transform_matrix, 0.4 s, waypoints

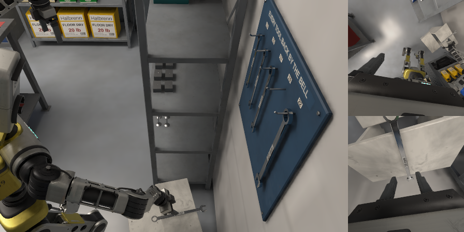R 457 -402 594, 41 -26 -88, 53 85 -1, 51. L 376 222 1329, 0 0 -100, 0 -100 0, 110. Camera 32 -829 1919, 48 48 -73, 72 -70 0
right matrix: -0.745 0.528 0.407 0.457 0.460 0.849 -0.260 -0.402 -0.483 -0.007 -0.876 0.594; gripper: 0.051
left matrix: 1.000 0.000 0.001 0.376 0.000 -1.000 0.000 0.222 0.001 0.000 -1.000 1.329; gripper: 0.110

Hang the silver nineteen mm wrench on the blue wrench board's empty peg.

right matrix: -0.742 0.531 0.408 0.491 0.462 0.847 -0.262 -0.422 -0.485 -0.006 -0.874 0.516
left matrix: 1.000 0.000 0.000 0.376 0.000 -1.000 0.000 0.222 0.000 0.000 -1.000 1.329
